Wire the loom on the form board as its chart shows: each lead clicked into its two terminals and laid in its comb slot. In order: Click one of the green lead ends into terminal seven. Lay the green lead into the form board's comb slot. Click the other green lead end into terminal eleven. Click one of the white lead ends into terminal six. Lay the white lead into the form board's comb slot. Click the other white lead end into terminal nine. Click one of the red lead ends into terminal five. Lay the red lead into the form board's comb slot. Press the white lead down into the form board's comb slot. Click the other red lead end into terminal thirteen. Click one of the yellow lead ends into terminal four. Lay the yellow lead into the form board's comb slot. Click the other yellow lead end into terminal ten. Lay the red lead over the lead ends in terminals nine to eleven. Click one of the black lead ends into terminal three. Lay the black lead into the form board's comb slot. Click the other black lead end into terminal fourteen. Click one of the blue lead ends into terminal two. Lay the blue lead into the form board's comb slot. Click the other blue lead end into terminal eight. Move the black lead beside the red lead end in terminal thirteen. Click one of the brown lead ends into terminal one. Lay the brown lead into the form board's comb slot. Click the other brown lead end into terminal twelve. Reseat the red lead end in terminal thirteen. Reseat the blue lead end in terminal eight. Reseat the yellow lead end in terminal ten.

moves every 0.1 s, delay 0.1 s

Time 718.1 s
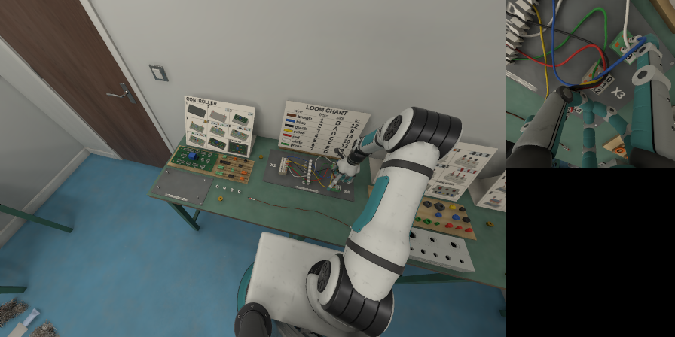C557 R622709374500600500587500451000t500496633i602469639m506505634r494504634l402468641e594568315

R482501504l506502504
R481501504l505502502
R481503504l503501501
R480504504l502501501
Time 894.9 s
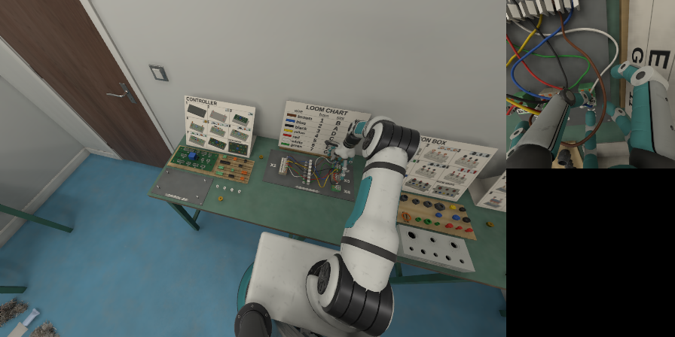C557 R627710400500600500597500523024t500492646i559481647m515521648r485521648l390465631e595587324

Rm496495500r504495500
Rm496495500r504495500
Rm496495500r504495500
Rm496494499r504494499
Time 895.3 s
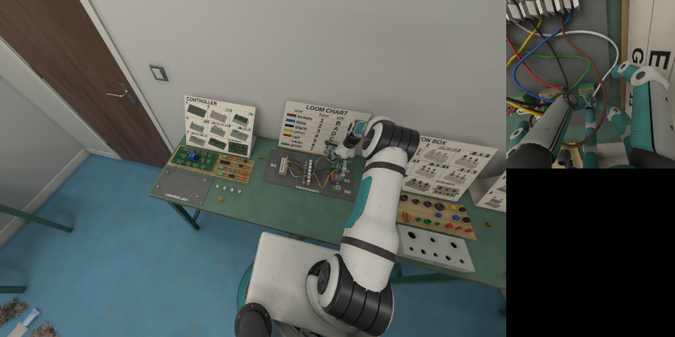C557 R627710400500600500597500523014t500494645i559481647m511516648r488516648l390465631e595587324

Rm495493498r505493498
Rm495492497r505492497
Rm495492496r506492496
Rt500504498m494492496r506492496
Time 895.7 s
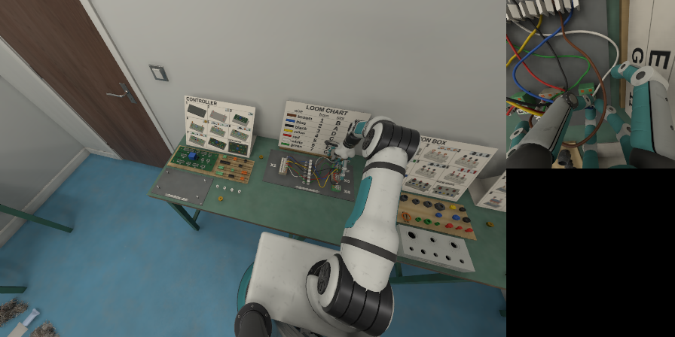C557 R627710400500600500597500523004t500493646i559481647m508509647r492509647l390465631e595587324

Rt500507496m493492496r506492496
R499499499t500510494r506494496
R497499498t500512493m493494496
R497500498t500515491
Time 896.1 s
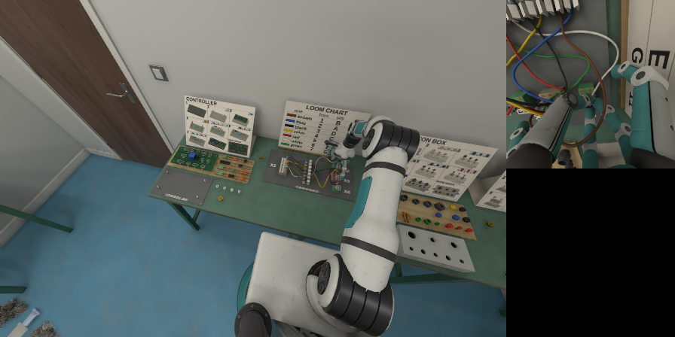C557 R627710400500600500597500523003t500494645i559481647m507508647r493509647l390465631e595586324

R499502499t500516490
R500503499
R500504498
R500505498
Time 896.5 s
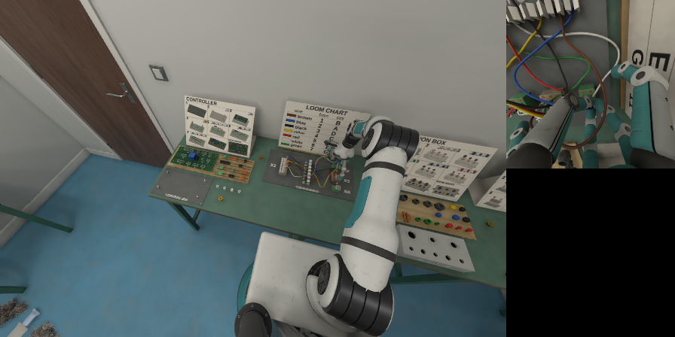C557 R627710400500600500597500523003t500496645i559481647m507510648r492510648l390465631e595587324

R500505499t500501498
Rt500502497
R499504498t500502497
R499504497t500505496m493494496
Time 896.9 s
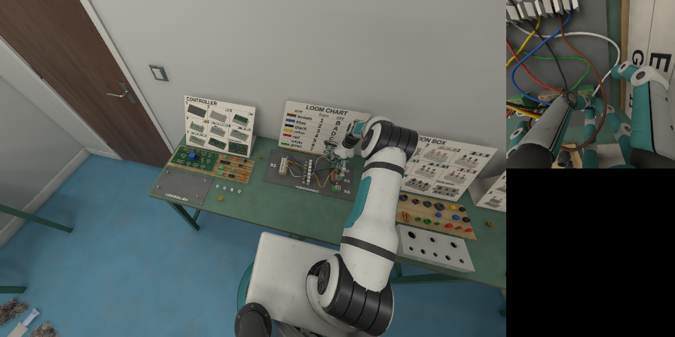C557 R627711400500600500597500523003t500494644i559481647m507508647r492509647l390465631e595587325

Rt500508496m493495496r507495496
R500503497t500511495
hold
R500503498
